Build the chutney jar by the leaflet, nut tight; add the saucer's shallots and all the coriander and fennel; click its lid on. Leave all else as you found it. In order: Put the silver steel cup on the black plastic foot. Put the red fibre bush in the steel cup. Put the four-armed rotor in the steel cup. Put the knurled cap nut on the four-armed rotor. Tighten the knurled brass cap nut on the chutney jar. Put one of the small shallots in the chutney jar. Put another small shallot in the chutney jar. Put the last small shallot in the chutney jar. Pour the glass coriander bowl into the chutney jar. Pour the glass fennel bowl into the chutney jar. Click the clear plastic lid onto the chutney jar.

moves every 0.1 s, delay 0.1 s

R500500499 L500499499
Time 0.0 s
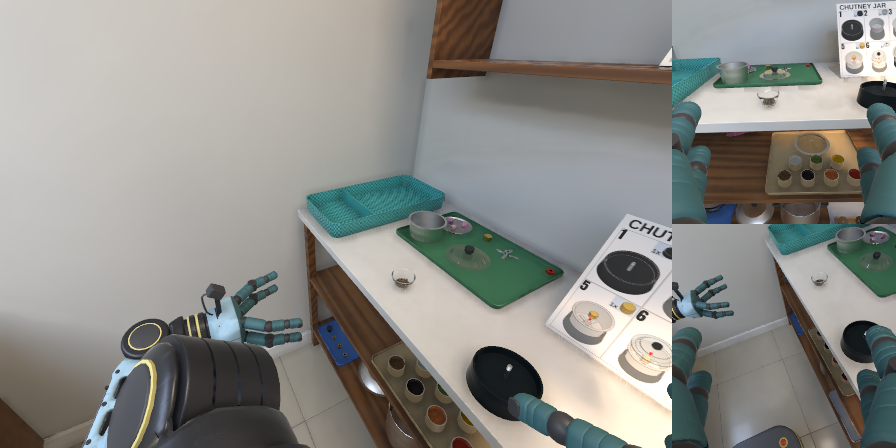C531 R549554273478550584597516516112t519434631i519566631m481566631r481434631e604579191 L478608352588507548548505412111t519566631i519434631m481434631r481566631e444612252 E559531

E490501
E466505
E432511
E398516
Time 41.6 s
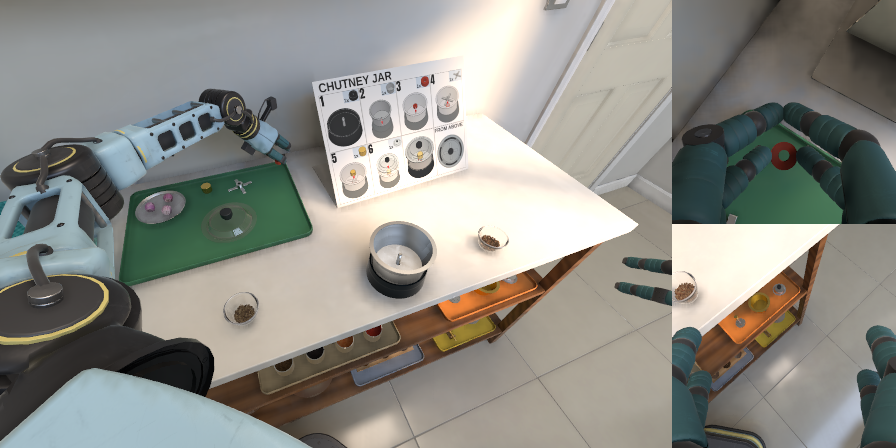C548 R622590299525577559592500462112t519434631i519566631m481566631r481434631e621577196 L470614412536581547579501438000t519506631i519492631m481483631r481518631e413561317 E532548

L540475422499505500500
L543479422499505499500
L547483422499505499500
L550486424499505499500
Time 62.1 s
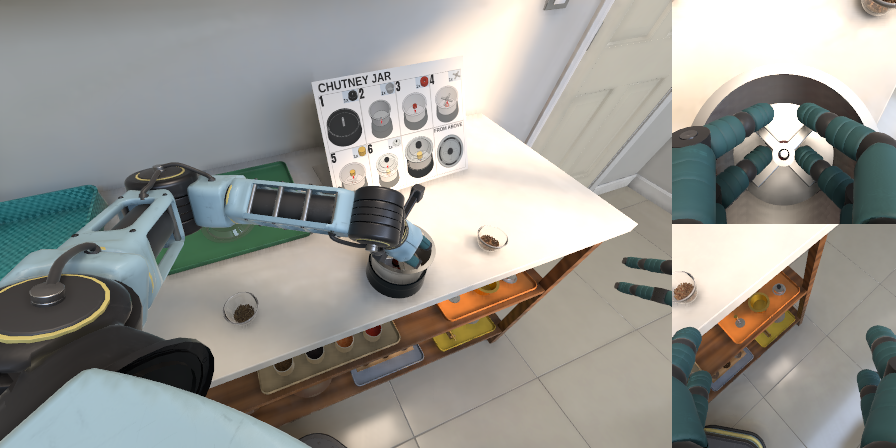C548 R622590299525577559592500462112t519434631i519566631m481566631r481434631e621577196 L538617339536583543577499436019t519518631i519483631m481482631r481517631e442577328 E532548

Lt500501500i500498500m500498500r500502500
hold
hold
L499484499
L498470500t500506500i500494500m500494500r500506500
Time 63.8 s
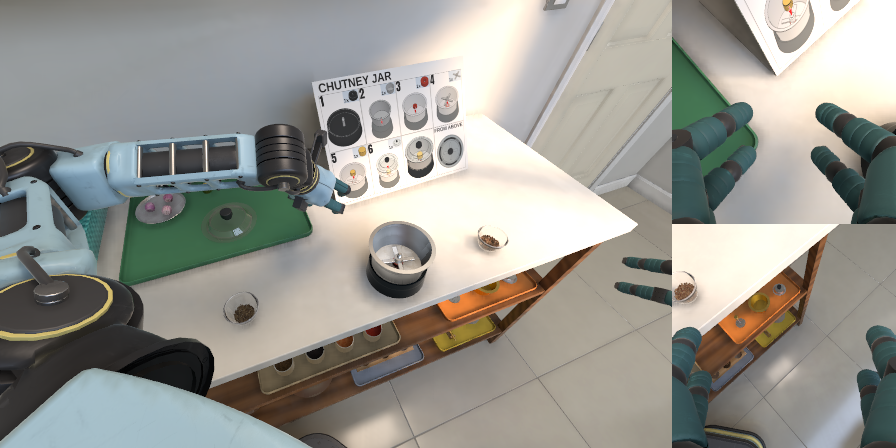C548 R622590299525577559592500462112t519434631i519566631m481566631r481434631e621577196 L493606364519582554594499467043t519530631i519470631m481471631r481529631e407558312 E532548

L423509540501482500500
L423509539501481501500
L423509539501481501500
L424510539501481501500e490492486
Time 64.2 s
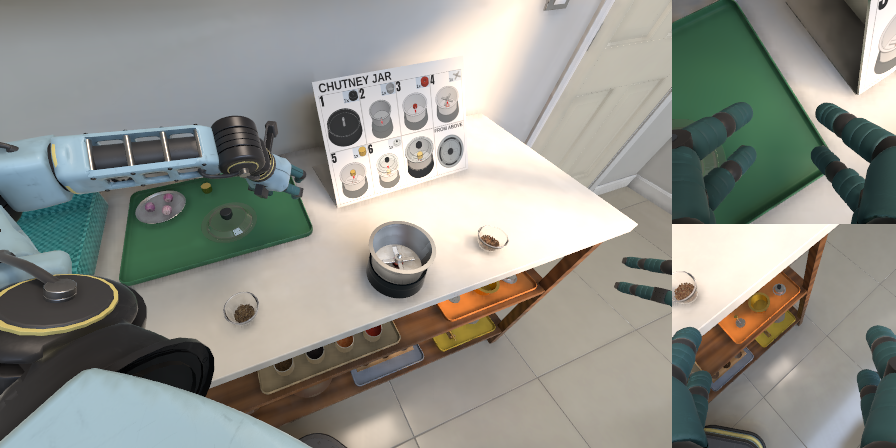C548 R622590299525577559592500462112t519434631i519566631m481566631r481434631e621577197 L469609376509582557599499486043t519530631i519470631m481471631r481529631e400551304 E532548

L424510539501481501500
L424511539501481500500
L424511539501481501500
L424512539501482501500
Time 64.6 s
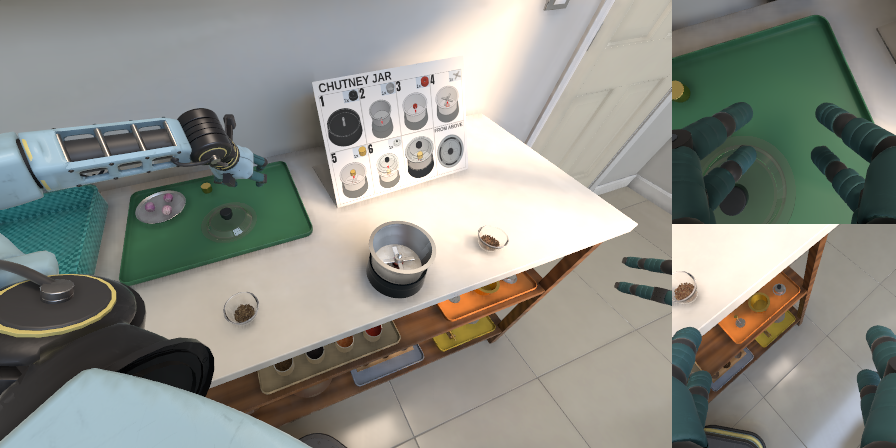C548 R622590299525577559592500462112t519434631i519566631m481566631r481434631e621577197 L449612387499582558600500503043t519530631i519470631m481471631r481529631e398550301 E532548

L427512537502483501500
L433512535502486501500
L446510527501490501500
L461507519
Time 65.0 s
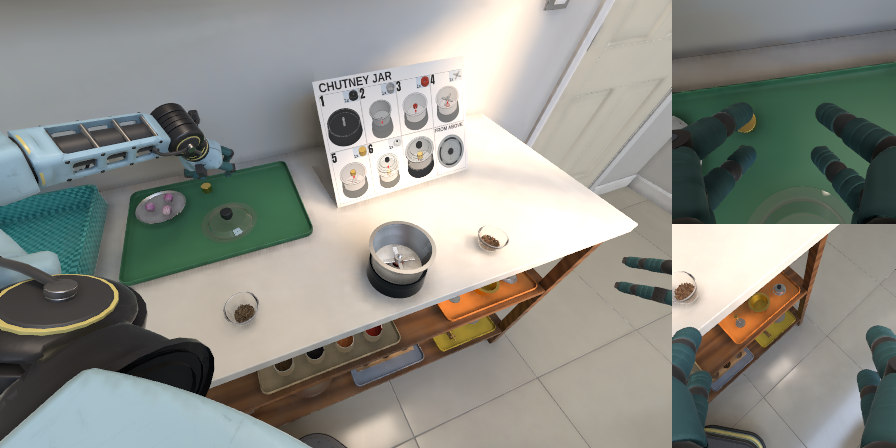C548 R622590299525577559592500462112t519434631i519566631m481566631r481434631e621577196 L426616399488581557598500521043t519530631i519470631m481471631r481529631e399551302 E532548

L478504511
L490501505
hold
hold
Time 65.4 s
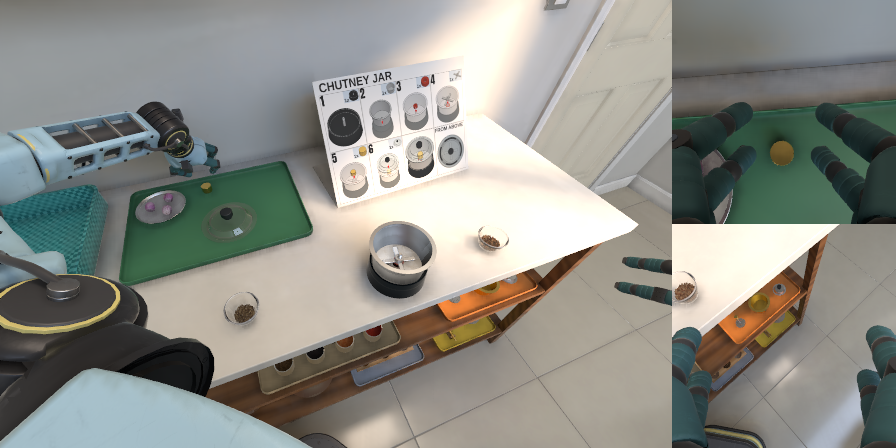C548 R622590299525577559592500462112t519434631i519566631m481566631r481434631e621577196 L416618405485581556597500526043t519530631i519470631m481471631r481529631e400552303 E532548

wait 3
L501499498
L502499498
hold
hold
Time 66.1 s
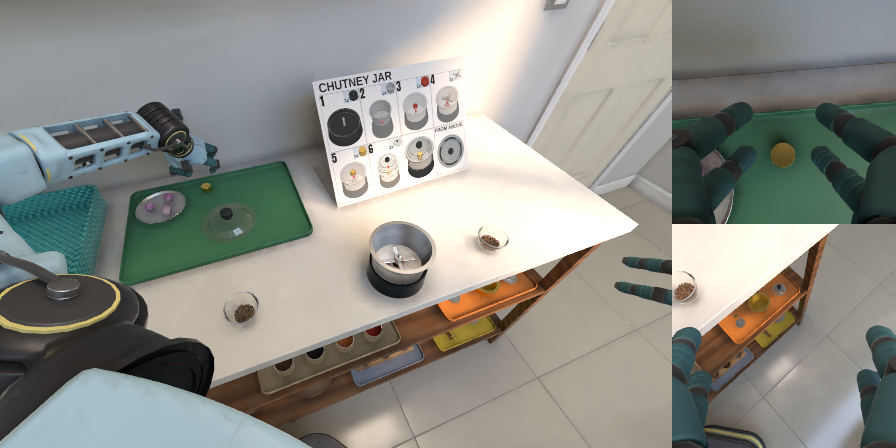C548 R622590299525577559592500462112t519434631i519566631m481566631r481434631e621577196 L416618405485581557597501526043t519530631i519470631m481471631r481529631e400552304 E532548

hold
hold
L500513498t500498500i500503500m500503500r500497500
L499527497501500499500t500495499i500508498m500508498r500492498
L499536497t500499500i500502500m500502500r500498500
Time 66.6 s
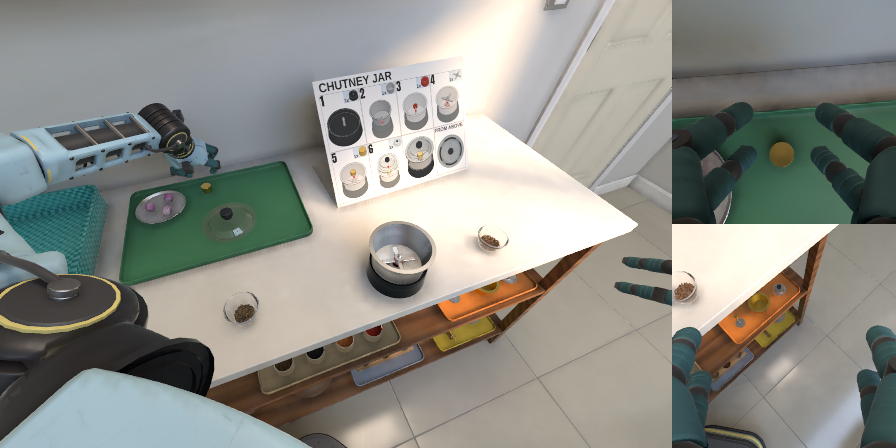C548 R622590299525577559592500462112t519434631i519566631m481566631r481434631e621577197 L417619405485581557597500526041t519529631i519471631m481472631r481528631e400552304 E532548

L499535497t500495499i500507499m500507499r500493499
L500524498t500499500i500501500m500502500r500498500
Lt500495499i500507499m500507499r500493499
Lt500501501i500498501m500497501r500503501
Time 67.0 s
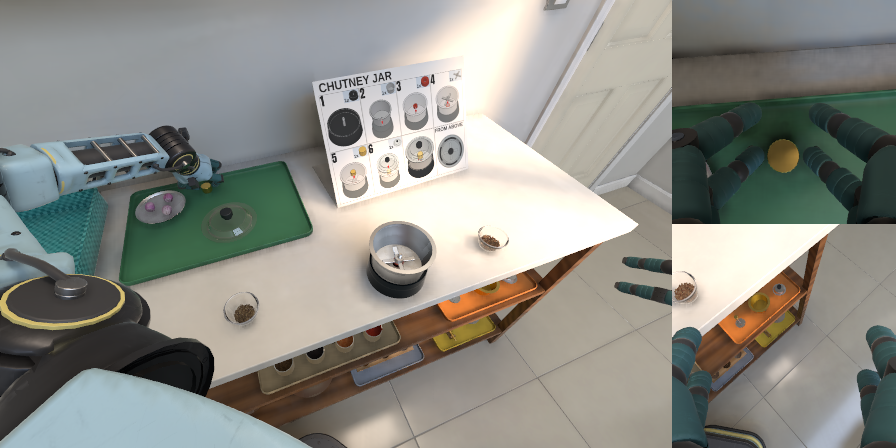C548 R622590299525577559592500462112t519434631i519566631m481566631r481434631e621577196 L416630404485581557597500526031t519525630i519477630m481478630r481522630e402555305 E532548

Lt500501501m500497501
hold
L500500499t500495500i500504500m500504500r500495500
Lt500495500i500505500r500495500
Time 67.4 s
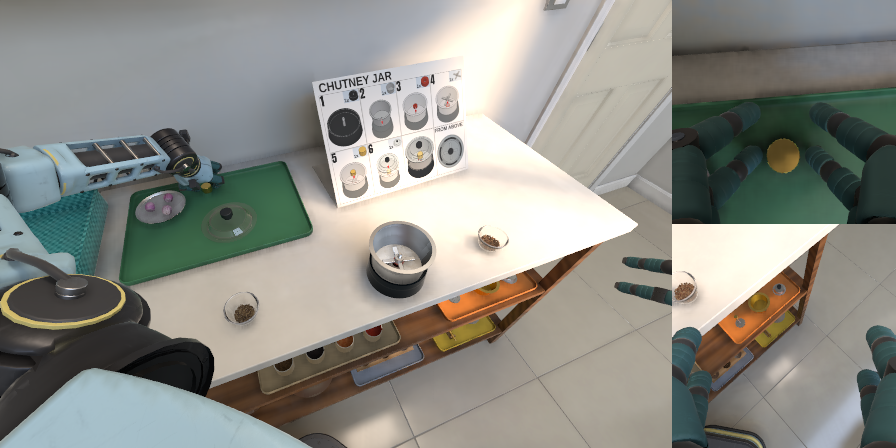C548 R622590299525577559592500462112t519434631i519566631m481566631r481434631e621577197 L416630404485581557597500526033t519525631i519475631m481475631r481525631e402555306 E532548

Lt500495500m500505500r500495500
Lt500495500i500505500m500505500r500495500
Lt500495500i500505500m500505500r500495500
Lt500495500i500505500m500505500r500495500
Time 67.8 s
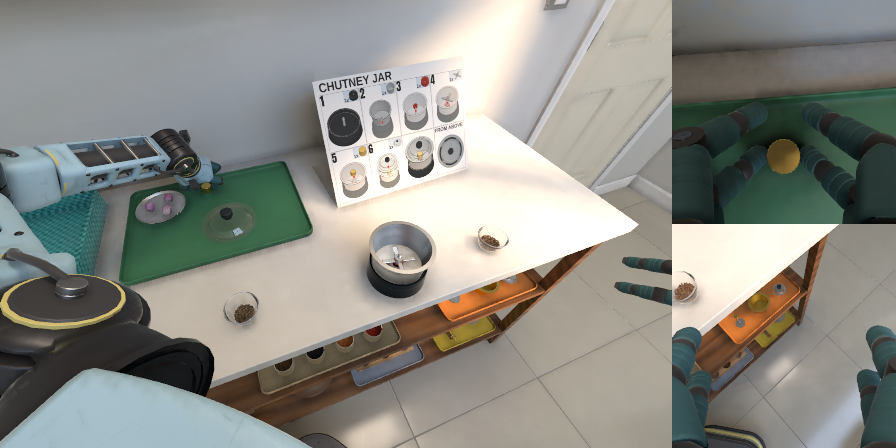C548 R622590299525577559592500462112t519434631i519566631m481566631r481434631e621577197 L416630404485581557597500526019t519518631i519482631m481481631r481519631e402555306 E532548

Lt500495500i500505500m500499500r500500499
Lt500495500i500505500m500499499r500500499
Lt500495500i500505500m500500499
Lt500495500i500505500
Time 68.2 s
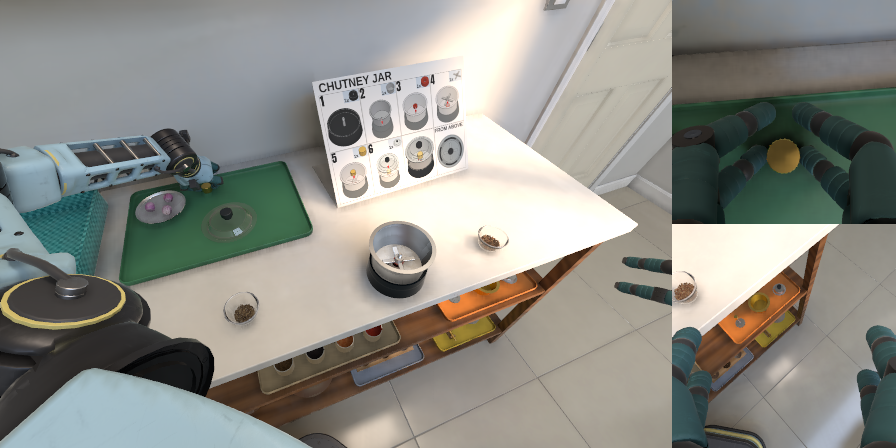C548 R622590299525577559592500462112t519434631i519566631m481566631r481434631e621577197 L416630404485581557597500526009t519512631i519487631m481480631r481519631e402555306 E532548

Lt500495500i500505500
Lt500495500i500505500
Lt500495500i500505500
Lt500499499i500502499m500502499r500498499
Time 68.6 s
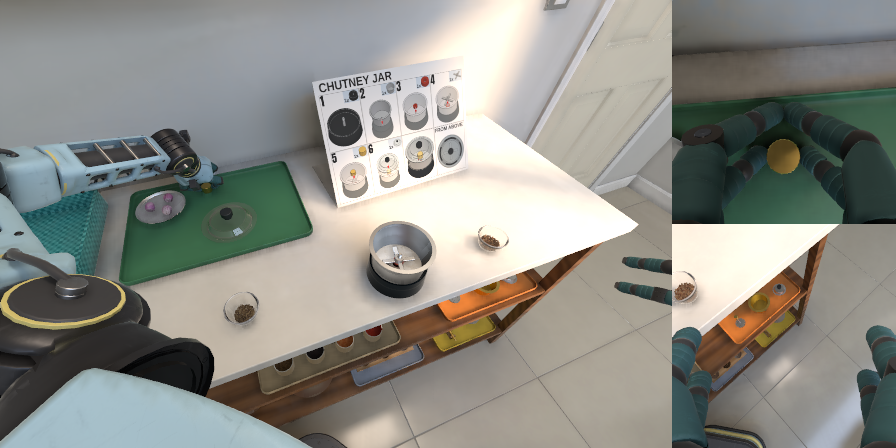C548 R622590299525577559592500462112t519434631i519566631m481566631r481434631e621577196 L416630404485581557597500526000t519506632i519492632m481480631r481519631e402555306 E532548

Lt500496498i500506497m500508498r500493498
Lt500498499i500504498m500505499r500495499
Lt500497499i500504498m500505499r500495499
Lr500495499
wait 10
Lt500498499
hold
hold
hold
hold
hold
hold
hold
Li500503499
hold
hold
hold
Li500503498
hold
hold
hold
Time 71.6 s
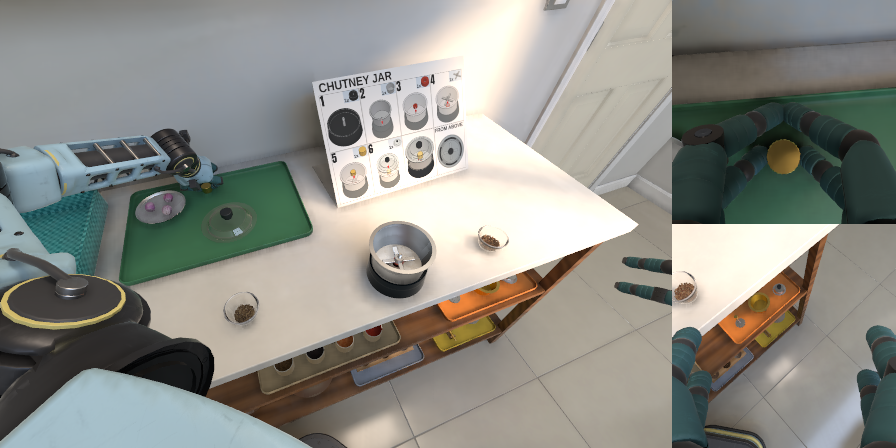C548 R622590299525577559592500462112t519434631i519566631m481566631r481434631e621577196 L416630404485581557597500526000t519506631i519493630m481482631r481518631e402555306 E532548

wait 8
L503483497
L508467494500502500500
L523451486500506500500
L538445477500510500500
L554449467500514500500
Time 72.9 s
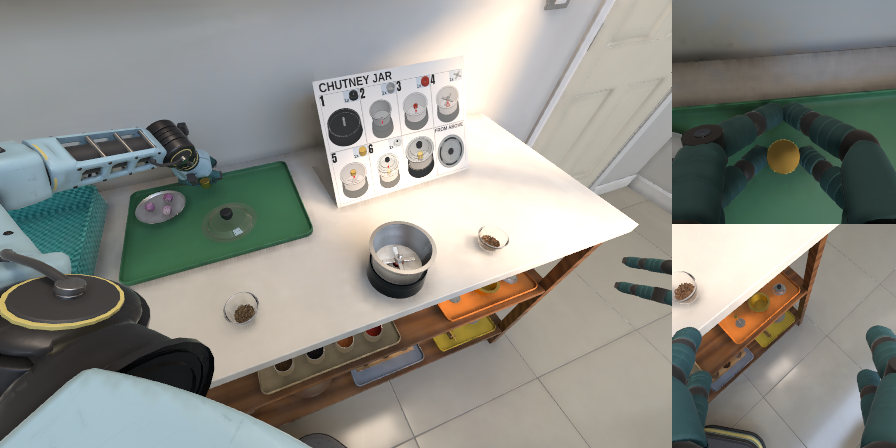C548 R622590299525577559592500462112t519434631i519566631m481566631r481434631e621577196 L420621402487581558597500523000t519506631i519493630m481481631r481518631e399551302 E532548

L565457461500516500500e491489484
L571467458500517500500
L575473456500517500500i500504499
L577479455500517500500
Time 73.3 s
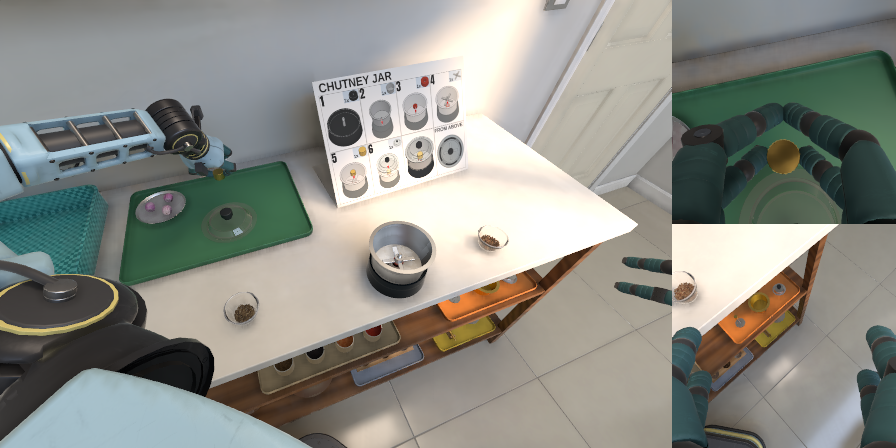C548 R622590299525577559592500462112t519434631i519566631m481566631r481434631e621577197 L436609393495580559600500509000t519506631i519493630m481481631r481518631e397548298 E532548

L578483454500517500500
L578487453499517500500t500498499
L578490453499517500500
L578492453499517499500
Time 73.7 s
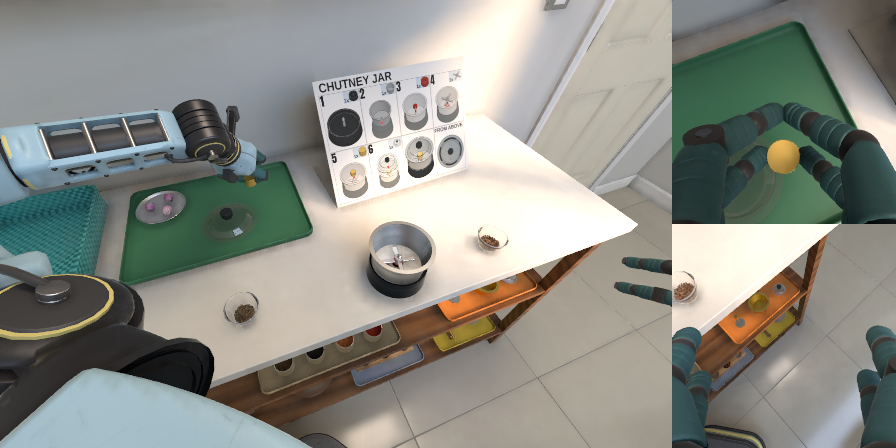C548 R622590299525577559592500461112t519434631i519566631m481566631r481434631e621577197 L462604378506580559599500490000t519506631i519493631m481481631r481518631e398549301 E532548

L579493453500517499500
L579495453500517499500
L579497453500517500500
L578499453500517500500e544530542
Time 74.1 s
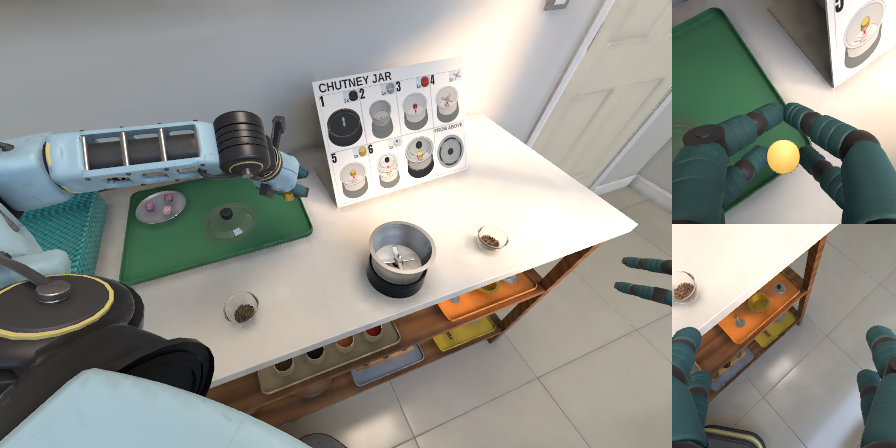C548 R622590299525577559592500461112t519434631i519566631m481566631r481434631e621577197 L484602366515580557597500475000t519506631i519493631m481481631r481518631e403554308 E532548

L578501453500517499500
L578502453500517499500
L577504453500517499500
L575506455500515500500
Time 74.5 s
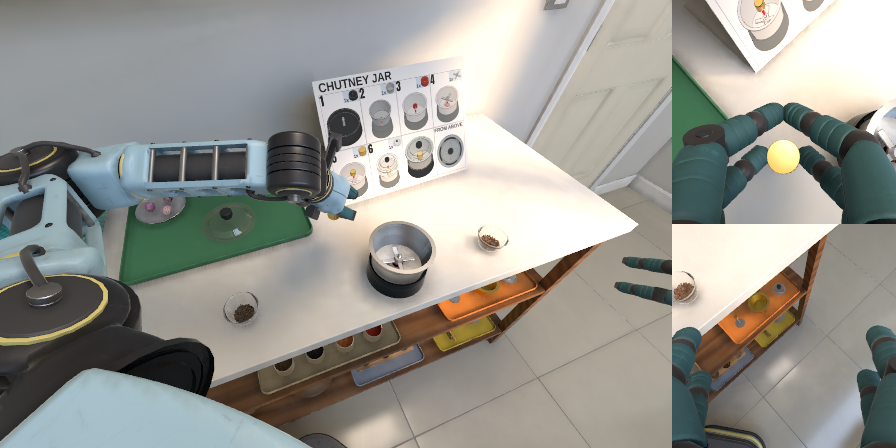C548 R622590299525577559592500461112t519434631i519566631m481566631r481434631e621577197 L508602352525581554591500458000t519506631i519493631m481481631r481518631e418564321 E532548

L570508457500513500500
L556508465
L540506474500505499500
L523504484
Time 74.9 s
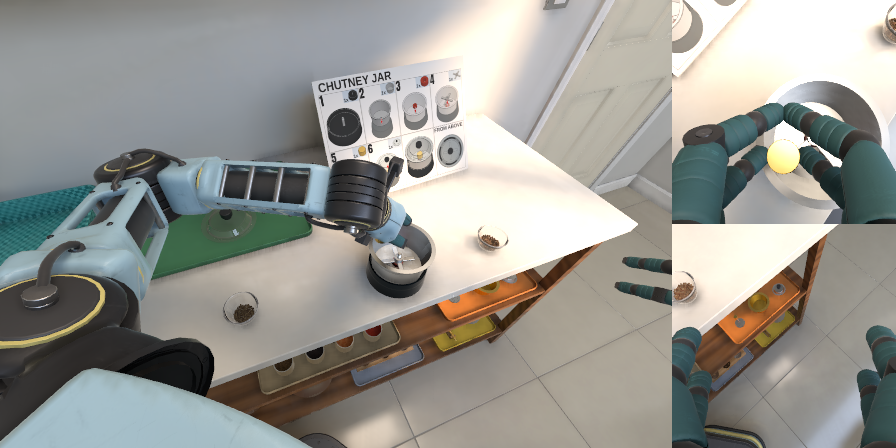C548 R622590299525577559592500461112t519434631i519566631m481566631r481434631e621577197 L529604339532581550584500446000t519506631i519493631m481481631r481518631e438572329 E532548

hold
hold
hold
hold
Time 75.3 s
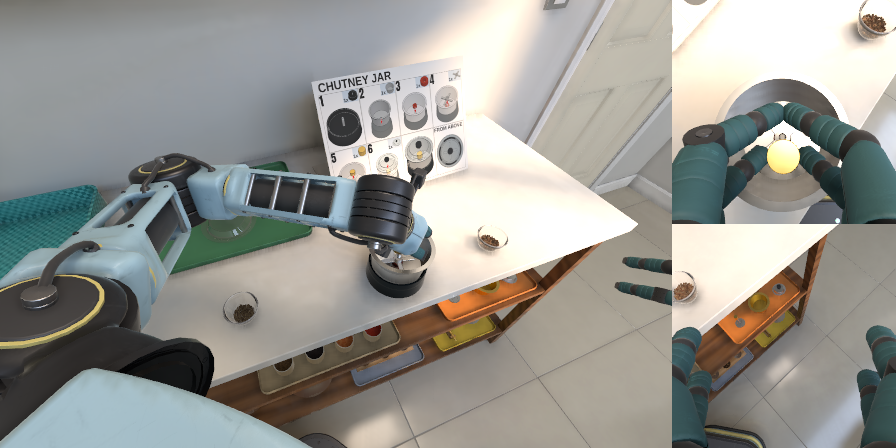C548 R622590299525577559592500462112t519434631i519566631m481566631r481434631e621577196 L536605335533580549583500444000t519506631i519493631m481481631r481518631e445574330 E532548

hold
hold
L498500500
L497500500
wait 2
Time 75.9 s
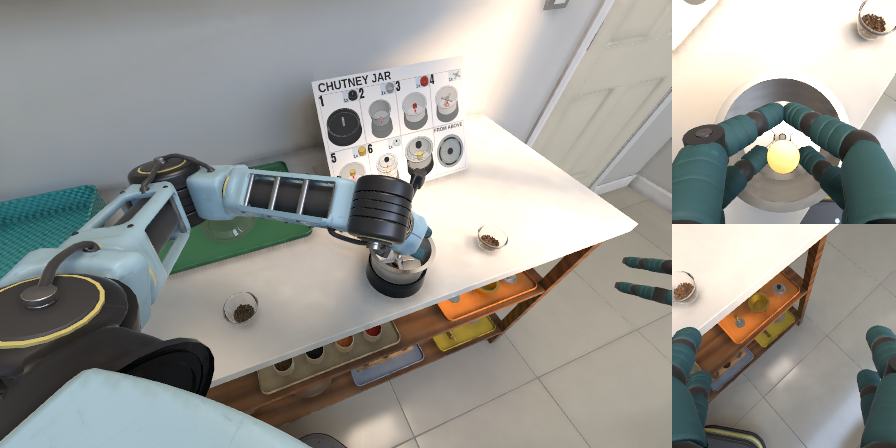C548 R622590299525577559592500462112t519434631i519566631m481566631r481434631e621577196 L535606335534580549583500444000t519506631i519493631m481481631r481518631e445574330 E532548

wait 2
L502503504t500499499
L505507509
L507513511
L506516510t500498499i500503498
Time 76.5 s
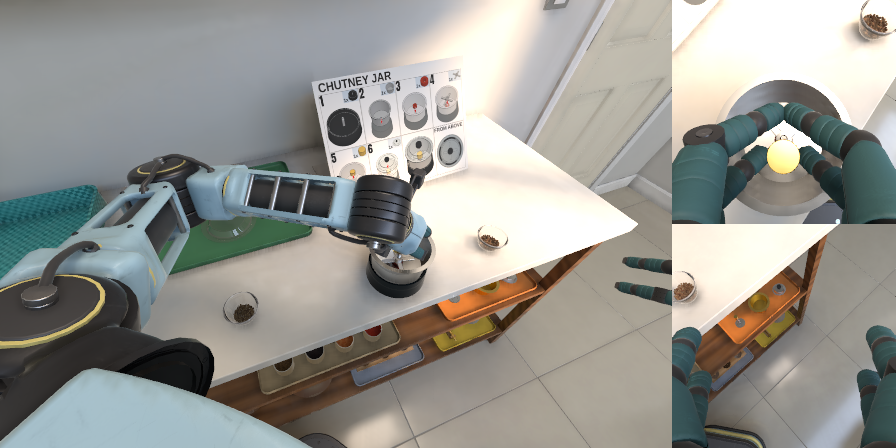C548 R622590299525577559592500462112t519434631i519566631m481566631r481434631e621577197 L536607337533581549583500444000t519507630i519493631m481481631r481518631e445575330 E532548

L504519506
L501521502
L500519500i500503499
L499516499
